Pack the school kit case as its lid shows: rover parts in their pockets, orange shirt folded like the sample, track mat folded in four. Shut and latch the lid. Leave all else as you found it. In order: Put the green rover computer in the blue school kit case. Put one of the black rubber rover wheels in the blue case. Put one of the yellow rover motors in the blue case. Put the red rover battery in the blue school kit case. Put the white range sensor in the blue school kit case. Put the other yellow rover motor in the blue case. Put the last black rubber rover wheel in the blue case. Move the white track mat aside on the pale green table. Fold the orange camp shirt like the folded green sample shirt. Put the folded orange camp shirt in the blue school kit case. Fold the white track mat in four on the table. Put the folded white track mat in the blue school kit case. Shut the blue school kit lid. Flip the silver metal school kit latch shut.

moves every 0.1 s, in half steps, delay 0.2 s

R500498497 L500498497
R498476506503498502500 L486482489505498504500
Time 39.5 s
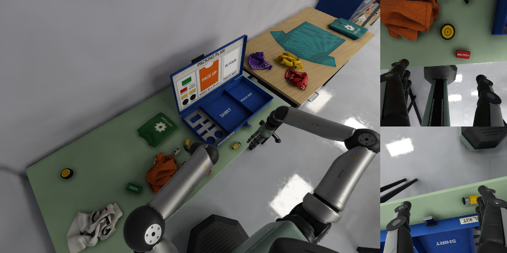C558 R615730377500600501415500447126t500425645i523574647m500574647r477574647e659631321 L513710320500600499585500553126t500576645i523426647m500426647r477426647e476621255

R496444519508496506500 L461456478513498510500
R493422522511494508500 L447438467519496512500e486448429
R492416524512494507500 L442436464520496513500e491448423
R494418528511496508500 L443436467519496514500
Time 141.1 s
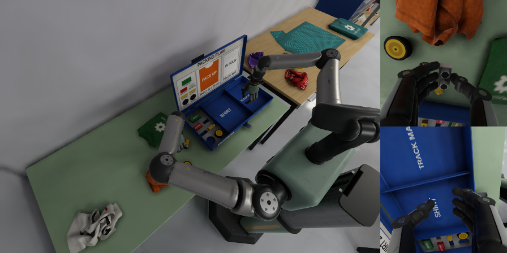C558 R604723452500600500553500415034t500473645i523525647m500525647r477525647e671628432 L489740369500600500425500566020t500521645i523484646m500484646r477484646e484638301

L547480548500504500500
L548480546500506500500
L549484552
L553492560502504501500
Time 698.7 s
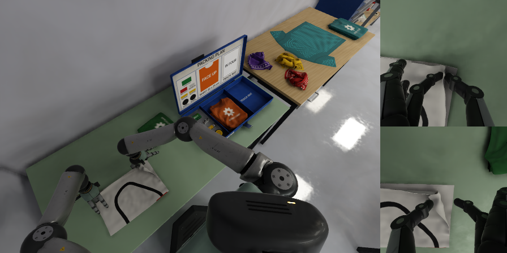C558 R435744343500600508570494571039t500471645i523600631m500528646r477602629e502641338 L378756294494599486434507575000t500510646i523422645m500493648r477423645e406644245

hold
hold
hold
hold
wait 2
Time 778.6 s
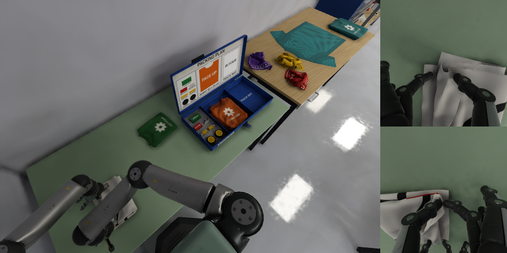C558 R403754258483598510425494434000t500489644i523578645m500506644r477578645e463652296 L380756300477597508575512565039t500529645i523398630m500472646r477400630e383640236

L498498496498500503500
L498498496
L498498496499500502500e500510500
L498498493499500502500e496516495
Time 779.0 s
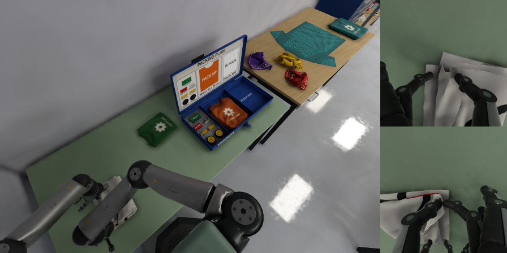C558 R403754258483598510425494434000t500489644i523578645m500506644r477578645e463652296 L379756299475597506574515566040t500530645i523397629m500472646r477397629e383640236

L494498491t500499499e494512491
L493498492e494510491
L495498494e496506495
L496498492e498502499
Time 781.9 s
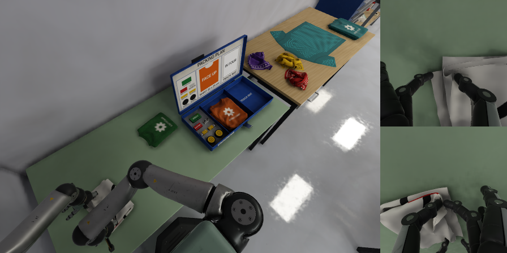C558 R403754258483598510425494434000t500489644i523578645m500506644r477578645e463652297 L368755289475597505574515566040t500530645i523397629m500472646r477397629e377641225

L514498508
L513498510
L511498508
L512498507
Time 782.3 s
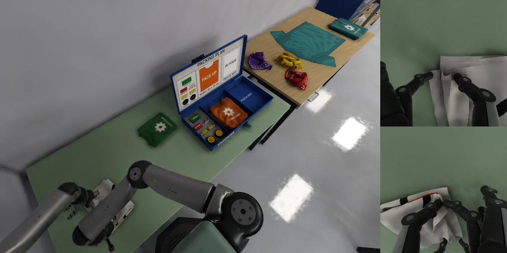C558 R403754258483598510425494434000t500489644i523578645m500506644r477578645e463652297 L370756290475597505574516566039t500529645i523397629m500472646r477397629e378641227

L514498508t500501499
L513498510
L511498508
L512498507
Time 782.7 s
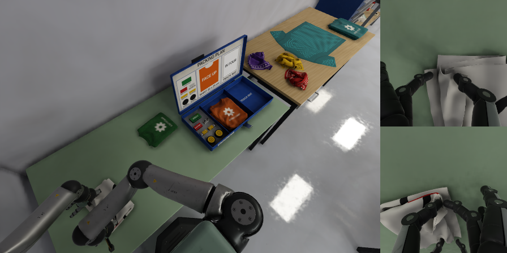C558 R403754258483598510425494434000t500489644i523578645m500506644r477578645e463652297 L372756292475597505574515566039t500529645i523397629m500472646r477397629e379642229

L512498507t500501500
L511498508
L511498508
L514498508
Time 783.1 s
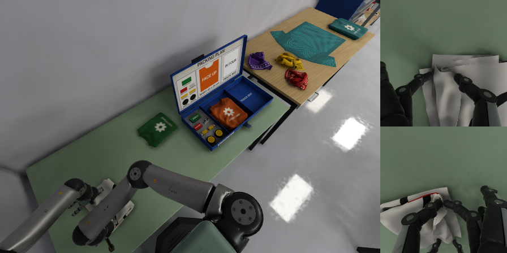C558 R403754258483598510425494434000t500489644i523578645m500506644r477578645e463652297 L374756294475597505574516566040t500529644i523397629m500472646r477397629e380642231

L514500508
L511500508
L511498508
L514498508t500500501
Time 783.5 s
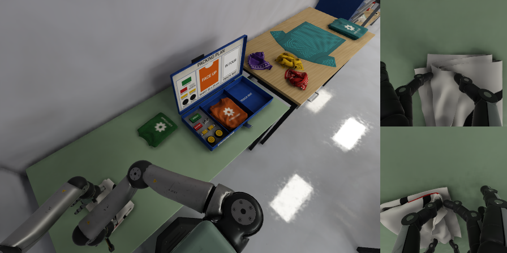C558 R403754258483598510425494434000t500489644i523578645m500506644r477578645e463652297 L376756296475597505574516566040t500530644i523397629m500472646r477397629e381643233

L514498508
L511498508m500501500
L510498507t500496500m500504500
L508498503501500498500t500495500
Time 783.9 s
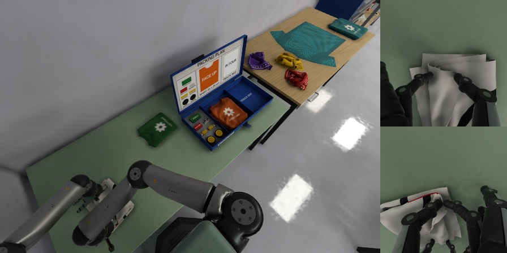C558 R403754258483598510425494434000t500489644i523578645m500506644r477578645e463652297 L378756298475597505574516566039t500529645i523397629m500472646r477397629e382643235

L506498502504500498500t500495500m500504500
L506498502504500498500t500495500m500504500
L506498505502500497500t500495500m500504500
L506498505502500497500t500495500m500504500
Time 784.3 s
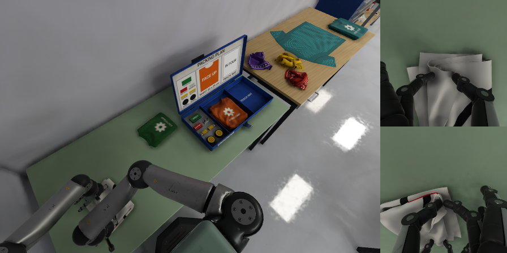C558 R403754258483598510425494434000t500489644i523578645m500506644r477578645e463652297 L379756299476597507574513566030t500524645i523397629m500477646r477397629e382643234

L506498502502500497500t500495500m500504500
L506498502502500497500t500495500m500504500
L506498502t500495500m500504500
L506498502502500497500t500495500m500504500
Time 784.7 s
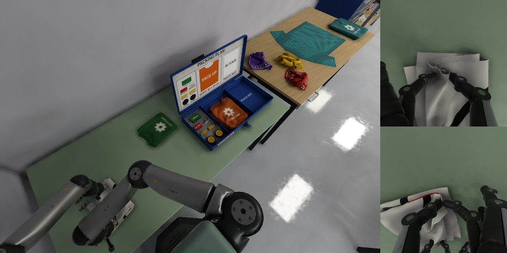C558 R403754258483598510425494434000t500489644i523578645m500506644r477578645e463652297 L380756300479597509574510566019t500518645i523397629m500481646r477397629e381643233

L506498502t500495500m500504500
L506498502504502498500t500495500m500504500
L508498503504502498500t500495500m500504500
L505498504502500497500t500495500m500504500
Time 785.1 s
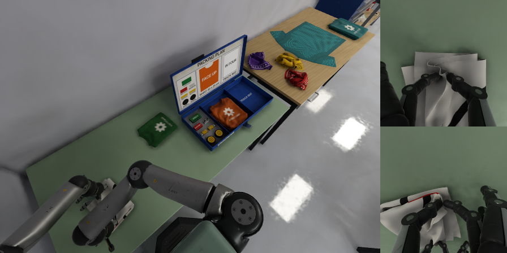C558 R403754258483598510425494434000t500489644i523578645m500506644r477578645e463652297 L381756300481598511575507566010t500513645i523397629m500486646r477397629e381643232

Lt500495500m500505500
Lt500495500m500505500
L503498500t500494499m500507499
Lt500494500m500508499
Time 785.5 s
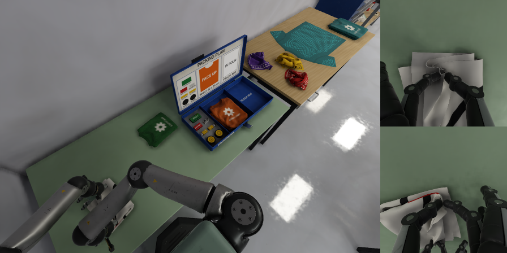C558 R403754258483598510426494434000t500489644i523578645m500506644r477578645e463652297 L381756301482598512575505566005t500509646i523397629m500487648r477397629e380644232

Lt500494500m500507499
Lt500495498i500501501m500509497r500501501
Lt500488494i500505504m500519491r500503503
Lt500483491i500506505m500527486r500506505
Lt500482490i500506505m500528485r500508506
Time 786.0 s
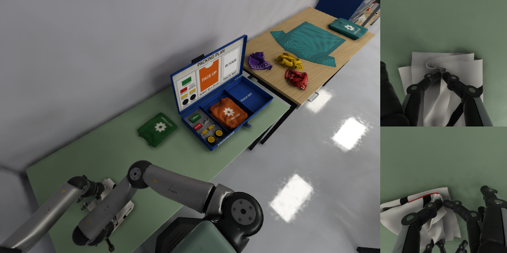C558 R403754258483598510425494434000t500489644i523578645m500506644r477578645e463652297 L382756301482598512575505566000t500507646i523398629m500489649r477397629e380644232

Li500506505r500506505
Lt500482491i500506505r500506505
Li500507505r500507505
Li500507504r500505504
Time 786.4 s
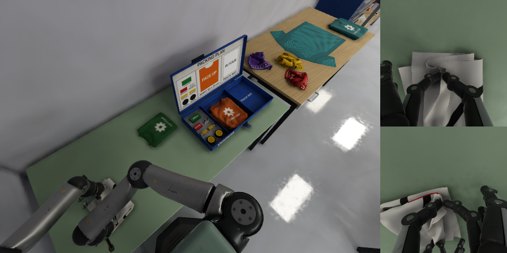C558 R403754258483598510425494434000t500489644i523578645m500506644r477578645e463652297 L381756301482598512575505566000t500506646i523404635m500489648r477405635e380644232

Li500506504r500503502
Li500506504r500503502
Li500506503
Li500503501
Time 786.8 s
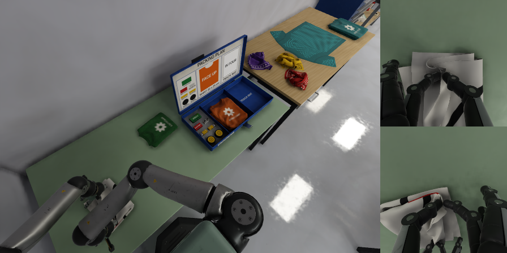C558 R403754258483598510425494434000t500489644i523578645m500506644r477578645e463652297 L381756301482598512575506566000t500506646i523413641m500489648r477411640e380644232

Li500501500
Li500503501
Li500504502
Lt500483491m500527486
Lt500489494i500496498m500520490r500496497
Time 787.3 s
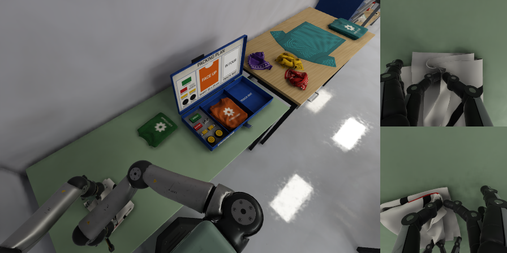C558 R403754258483598510425494434000t500489644i523578645m500506644r477578645e463652297 L382756301482598512575506566000t500506646i523419644m500489648r477413641e380644232

L501498498t500502498i500486492m500506496r500493495
L501496498t500510499m500496498r500487490
L501496498t500511499i500487491m500494499r500488490
L501496498t500511500i500488491m500493500
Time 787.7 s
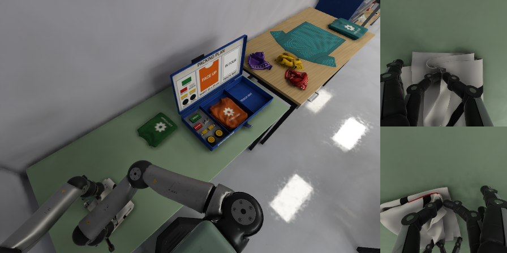C558 R403754258483598510425494434000t500489644i523578645m500506644r477578645e463652297 L381756301482598512575506566000t500508645i523412640m500490647r477408638e380643231

L501496498t500502500m500499500
L501492496503500500500t500502500m500498500
L501490496t500504500m500495500
L500490497501500498500t500508500m500492500
